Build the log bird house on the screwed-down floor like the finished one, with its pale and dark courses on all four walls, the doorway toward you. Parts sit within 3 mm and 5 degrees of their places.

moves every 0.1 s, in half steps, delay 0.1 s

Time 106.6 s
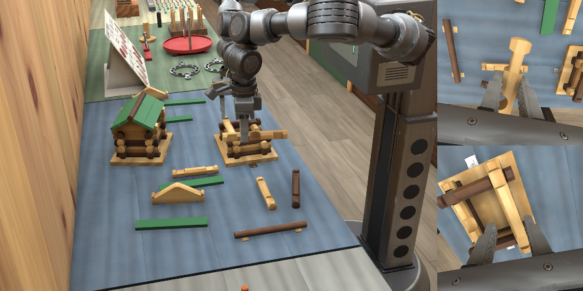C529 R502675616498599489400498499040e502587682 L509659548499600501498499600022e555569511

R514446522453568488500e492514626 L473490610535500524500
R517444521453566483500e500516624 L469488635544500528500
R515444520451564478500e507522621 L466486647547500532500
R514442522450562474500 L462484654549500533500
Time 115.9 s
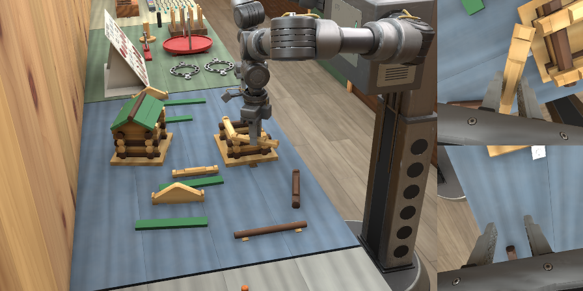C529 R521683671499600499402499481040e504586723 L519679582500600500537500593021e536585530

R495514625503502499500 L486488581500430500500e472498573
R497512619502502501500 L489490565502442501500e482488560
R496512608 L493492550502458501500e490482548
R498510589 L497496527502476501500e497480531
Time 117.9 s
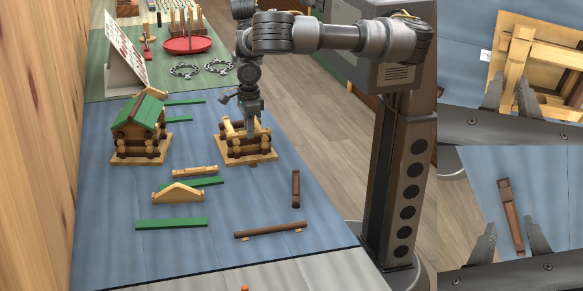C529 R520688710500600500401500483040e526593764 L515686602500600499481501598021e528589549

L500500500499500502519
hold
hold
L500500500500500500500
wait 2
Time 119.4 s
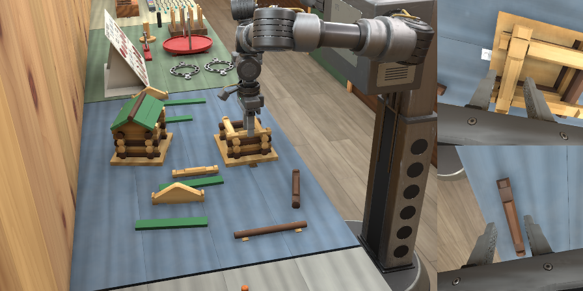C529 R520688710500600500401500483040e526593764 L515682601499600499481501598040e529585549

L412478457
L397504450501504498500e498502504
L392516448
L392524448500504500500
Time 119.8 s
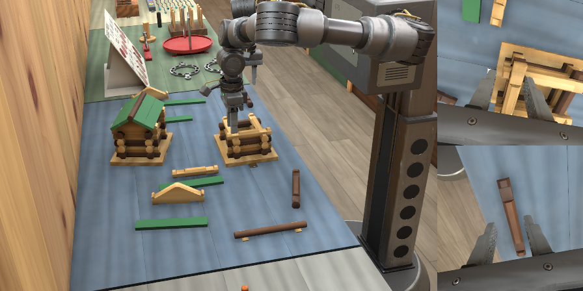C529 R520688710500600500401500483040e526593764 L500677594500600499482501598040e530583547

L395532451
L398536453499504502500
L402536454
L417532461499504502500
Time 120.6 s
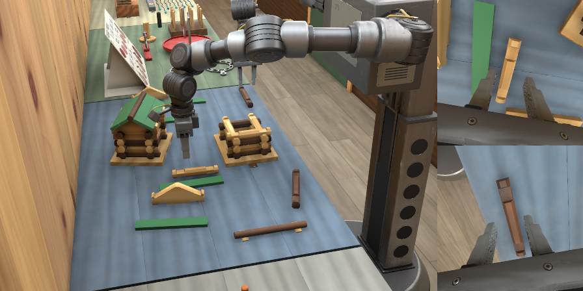C529 R519688710500600500401500483040e526593764 L466687579500600500486500599040e525597565

hold
hold
L513524501
L526550505
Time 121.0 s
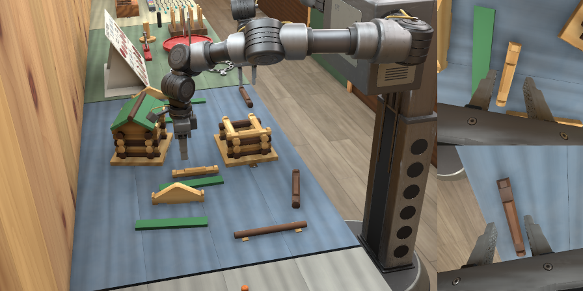C529 R520688709500600500401500483040e526593764 L465687578500600499486501599040e525599565

L537574505
L536574503
L527562503
L516542503
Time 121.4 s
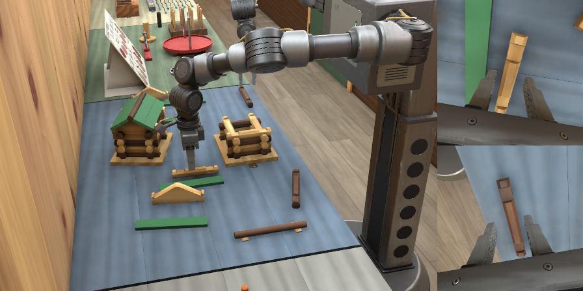C529 R520688709500600500401500483040e526593764 L471699579500600499486501599040e525604560

L505522502
hold
hold
hold
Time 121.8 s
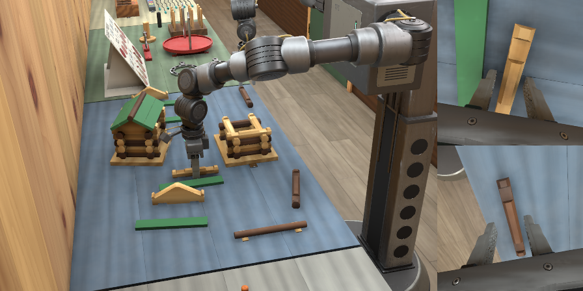C529 R520688710500600500401500483040e526593764 L473705579500600499486501599040e525608559

L500500500502500501460
hold
hold
hold
hold
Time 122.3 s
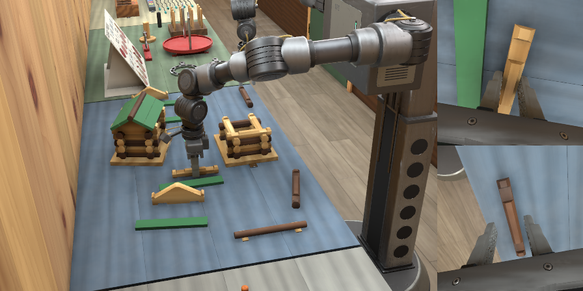C529 R520688710500600500401500483040e526593764 L473705579499600500486500599021e525608558

hold
L502490501
L502472501
L504444506
L511418514
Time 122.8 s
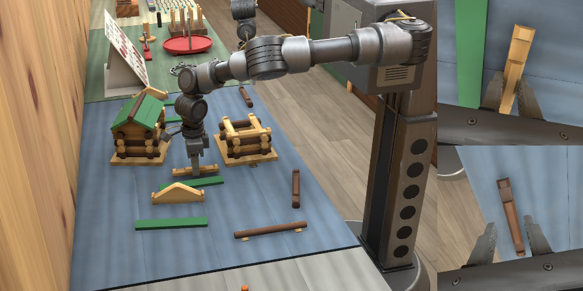C529 R520688710500600500401500483040e526593764 L473703580499600500486500599021e525606557

L522400529499498497500
L532390542
L542404563501498498500
L557432580
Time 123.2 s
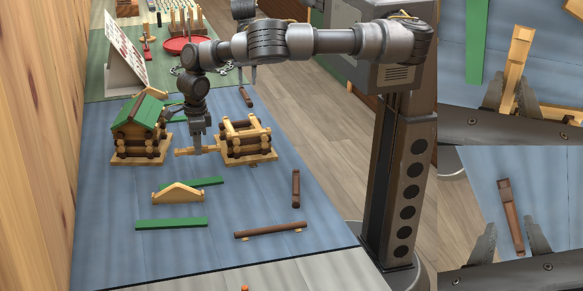C529 R520688709500600500401500483040e526593764 L477685584500600500485500599021e526594555

L568462598501498498500
L572484604500496500500e497482536
L574494609e497478551
L577500608e497480560
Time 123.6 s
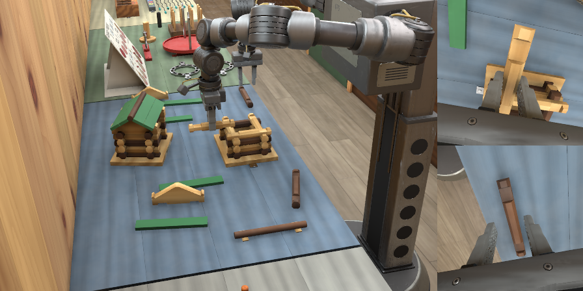C529 R520688709500600500401500483040e526593764 L487676599500600500484500599021e527586558

L574500605501498498500e497490560
L572500600501496498500
L560498586
L548500565
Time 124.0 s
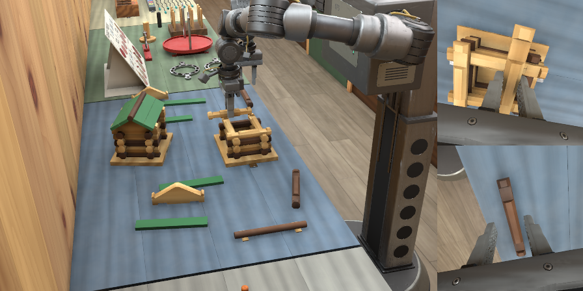C529 R520688710500600500401500483040e526593764 L503676622500600500481500598021e526584570

L530498542
L513500519
hold
hold
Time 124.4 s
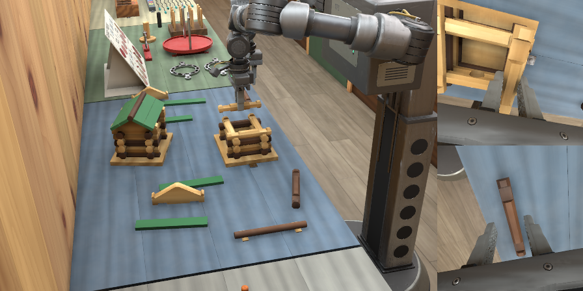C529 R520688710500600500401500483040e526593764 L510676631500600500481500598021e526585577

hold
R497524512 L500518500500498500500
R496550524 L500538500
R495572535 L500546500
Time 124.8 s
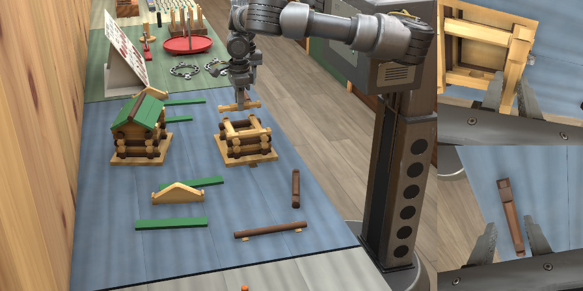C529 R519688710500600500401500483040e526594764 L509676631500600500481500598021e526585577

R493576536 L498540499
R495564526 L498530499501500503500
R498542514e508538508 L501522498e497512497
R501520503500500500500e504522506
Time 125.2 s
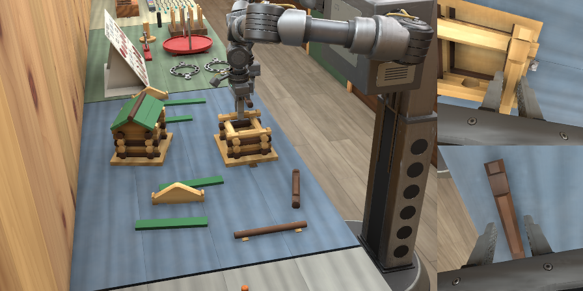C529 R518703716500600500401500483040e528603768 L509685631500600500480500598021e525591577

Re503512503 L503504499
hold
hold
L500500500
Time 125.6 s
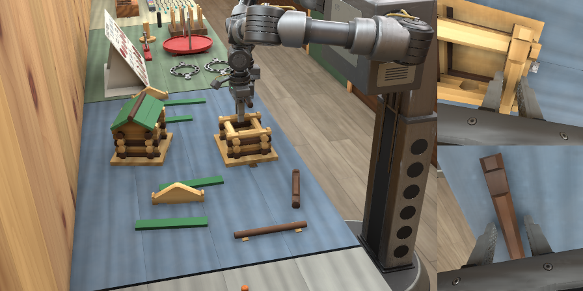C529 R518705717500600500401500483040e529606769 L509686631499600500480499598021e525592577

R500498500500500500460 L500500500500500500519
hold
R500500500
hold
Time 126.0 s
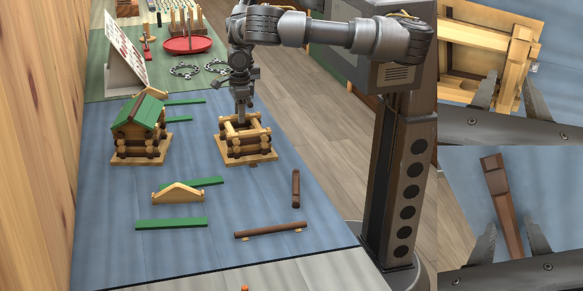C529 R518705717500600500401500483033e529606769 L509686631499600500480500598040e525592577

hold
hold
R500490500 L501490498
R501472498 L501472498
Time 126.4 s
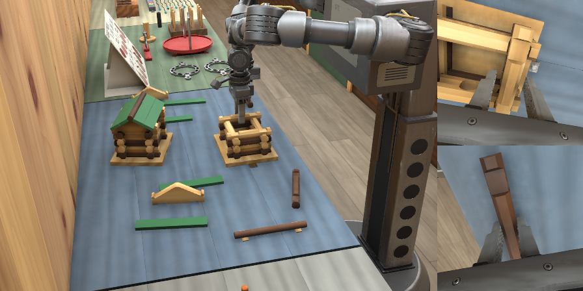C529 R518705717500600500401500483021e529606769 L509686631499600500480500598040e525592577

R502452481 L506454485500512500500
R503438453 L521446463500528500500
R504436421 L536456433500550500500
R506442393 L548478407500566500500
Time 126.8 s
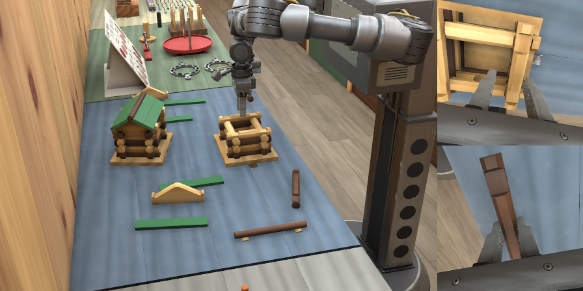C529 R519696712500600499401500483021e528602767 L512678627499600500492500600040e526586573

R506452378e416456384 L553498395500578500500
R507456372 L557506392499582497500
R508458374500498500500 L558506394498582499500
R509456375 L560506395498582499500e529484406
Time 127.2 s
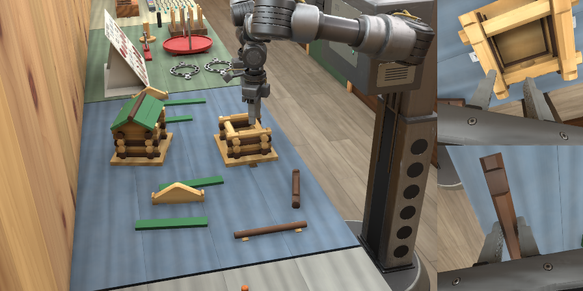C529 R519686689500600500401500483021e512594746 L522677607499600500542500591040e529581555

R509456375 L560510393500582500500e535490402
R508458374 L559518393500582500500
R507464370 L559528393501582498500
R508474368500498500500e487474365 L558532394498582499500
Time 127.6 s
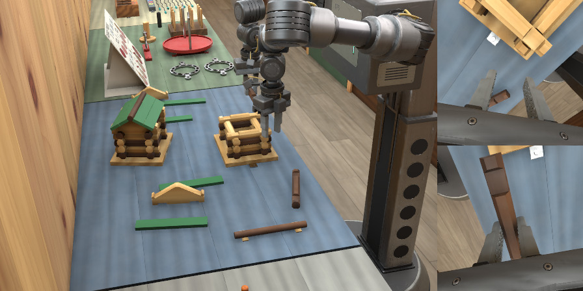C529 R521678665500600500402500482021e503586720 L533679587499600501583500556040e535579536

R507482370e497480369 L556532398498580499500
R507488370e504488373 L555530402498576499500
R508488372e509496381 L546526415498566499500
R508490379498498499500e520484386 L535520435500552500500
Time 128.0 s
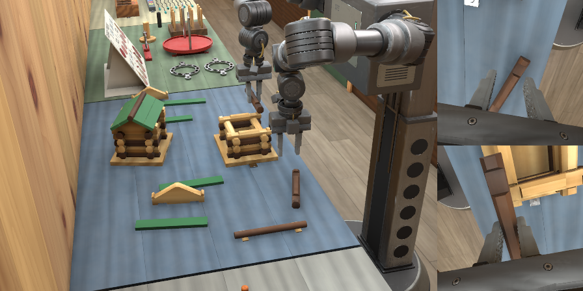C529 R522675639500600501402500482021e502582694 L544685567500600500600500507040e544585517

R505492395e526474402 L522514460500534500500
R503494420e527476424 L510506483
R502496451 L503500497
R501498478
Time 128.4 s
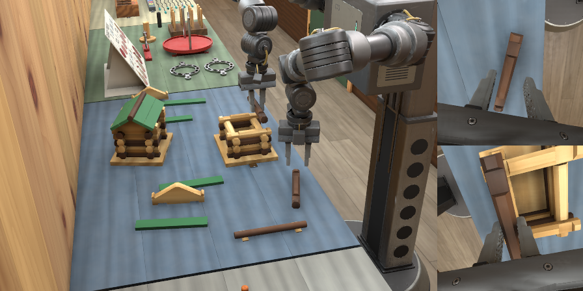C529 R523673620500600501402500481021e506578674 L547688560500600501599501487040e552588507

R500498496
hold
hold
R502518501 L498526486
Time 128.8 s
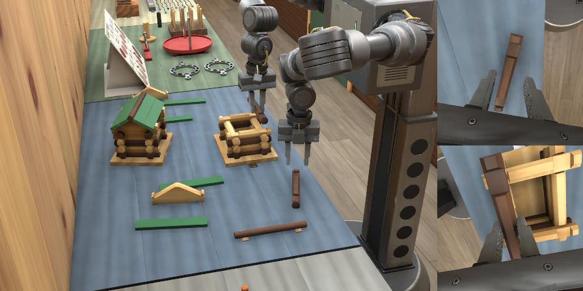C529 R523673619500600500402500481021e507578672 L547688560500600500599500487040e552588507

R503536503 L496550474498502499500
R503544503500498500500 L494572464
R499538502 L492574464e514556478
R500530500 L495564472
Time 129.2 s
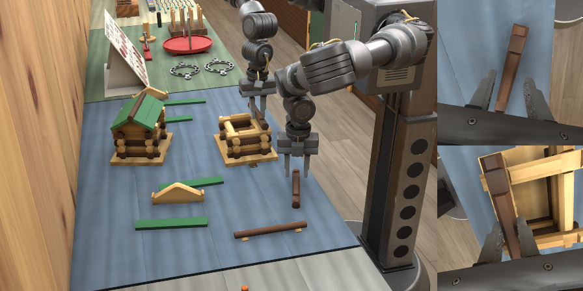C529 R524679619500600500402500480021e506582671 L546697555500600500599500486040e553595504

R500522500 L498542484e513540486
L502522496
hold
L500500500
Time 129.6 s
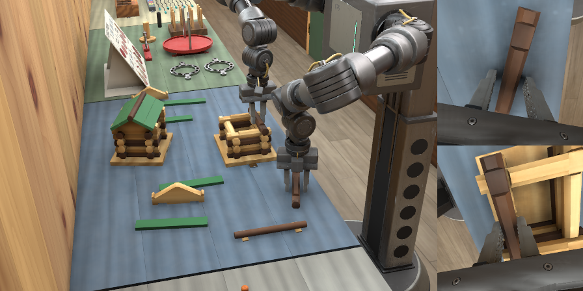C529 R524683619500600500402500480021e506586670 L546705552500600500599500486040e555604502

hold
hold
R500500500499500502519 L500500500500500500460
hold
hold
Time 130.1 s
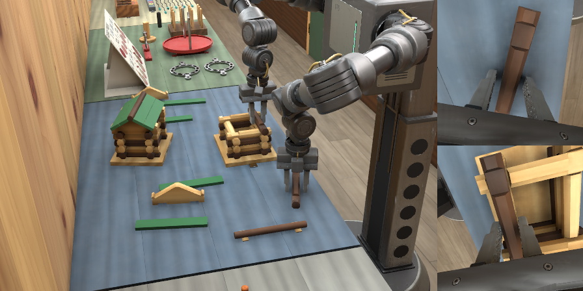C529 R523683619500600500402500480032e506586670 L546705552500600500599500486040e555604501

hold
hold
hold
R499490502 L499490502
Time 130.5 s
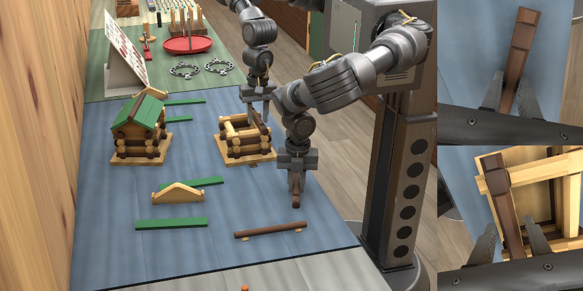C529 R523683619499600500402499480040e506585670 L546705552500600500599500486021e555604501

R499470502 L499472502
R490454517500508500500 L493448510500498500500
R473448541500518500500 L482428525500496500500
R451460570500528500500 L469416545500494500500
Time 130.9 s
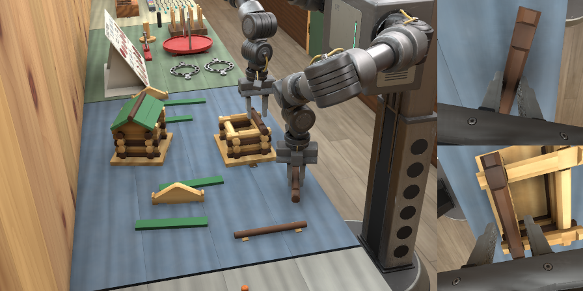C529 R522677621499600500401499483040e506582672 L545699553500600500599500487021e555600501

R433482597501538498500 L454412565500492500500
R421502614501544498500 L444414576500488500500e454424569
R420508616500548500500 L441418579500488500500e456426575
R421508614500548500500 L439430584500486500500e455438581
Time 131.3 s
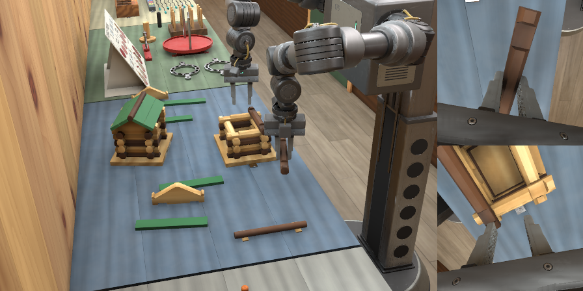C529 R509674639500600500400500508040e503579691 L536682565500600500600500494021e549587511

R424506613500548500500 L436450590500486500500e452462588
R422508612502546501500 L431474596500486500500e447482595
R418508615502546501500 L425488600500484500500e447496599
R418508615500546500500 L423496604500484500500e450504603
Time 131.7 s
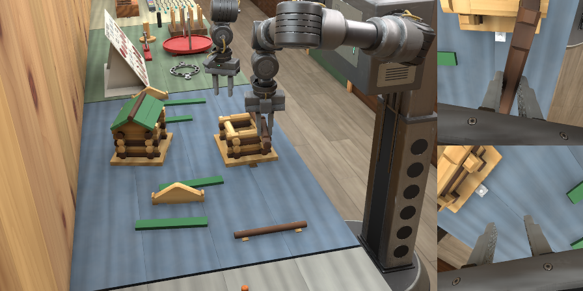C529 R495675661500600500408500539040e503581714 L524673583500600500600500503021e539578528

R421508614500548500500 L425500605502484501500e457508606
R421506614501548503500 L429500600502486501500
R421506614501546503500 L432500594501486503500
R422506612502546501500e519506552 L441498579499488502500
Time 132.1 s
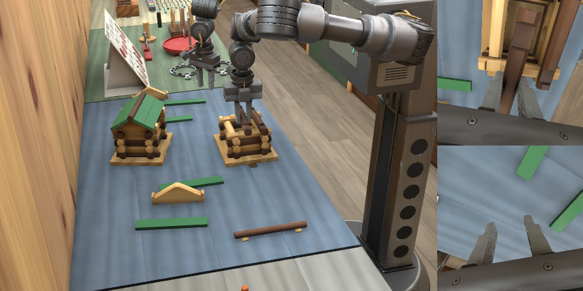C529 R481677680500600500423500563040e507584730 L511673601501600500599499512021e531579548

R422506612500546500500 L455500563499490502500
R420506611500546500500 L471500540502494501500
R422506612502548501500 L486500518
R424506608502546501500
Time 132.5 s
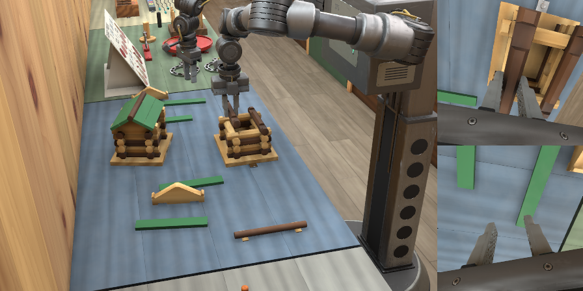C529 R464678705501600499449501586040e510586739 L502673614500600500598500519021e528581563

R428506604502544501500
R436506590501538503500
R450504568501528503500
R468502543501518503500
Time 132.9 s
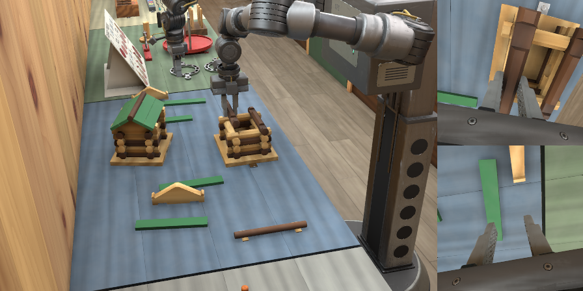C529 R451680725500600500475500597040e508591738 L501673614500600500598500519021e528581563

R486500518
R497500503
hold
hold
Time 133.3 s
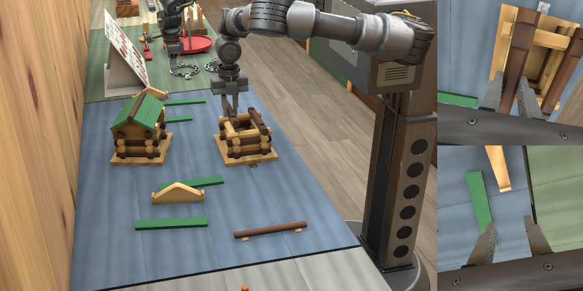C529 R448680728500600500481500598040e507593736 L501673614500600500598500519021e528581563

L501518498
L501538498
L501546498498498499500
L501540498
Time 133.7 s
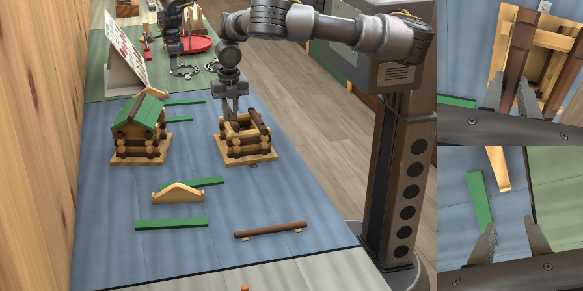C529 R448680728499600500480500598040e507593736 L501678614500600500598500519021e527583563

L500530500
L502520501
L502510501
hold
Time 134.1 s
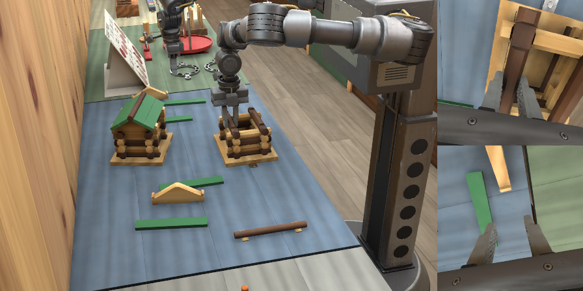C529 R448680728499600500480500598040e507593736 L501683614500600500598500520021e526588564

hold
L500500500500500500519
hold
hold
hold
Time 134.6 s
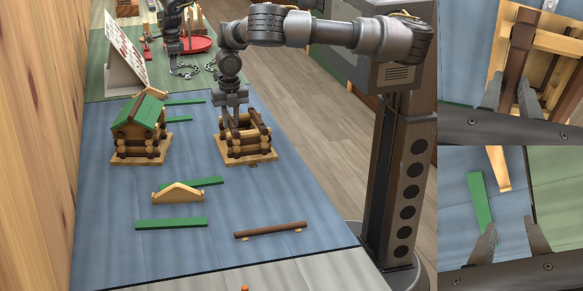C529 R448680728499600500480500598040e507593736 L502683614500600500598500520030e526588564

L501498498
L501482498
L498466495500498500500
L491450476500486500500
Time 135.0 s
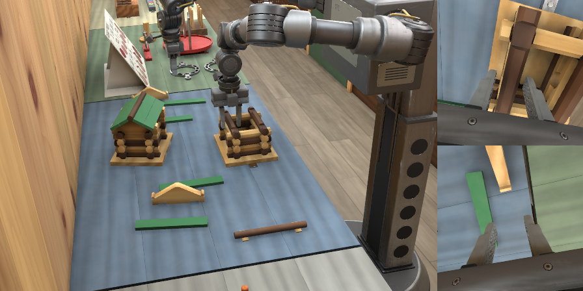C529 R448680728499600500480500598040e507593736 L502682614500600500598500520040e526587564

L482450451500470500500
L471466417500450500500
L465490397500436500500
L459504386500428500500
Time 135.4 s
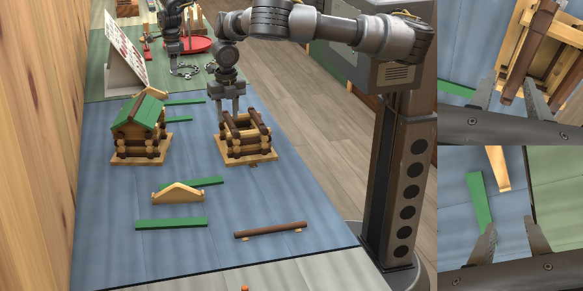C529 R448680729499600500480500598040e507593736 L498674606500600500593500537040e528582557

L456508382500428500500
L458508383500428500500e518510436
L459508386499428502500e516502448
L459508386499428502500e514502458
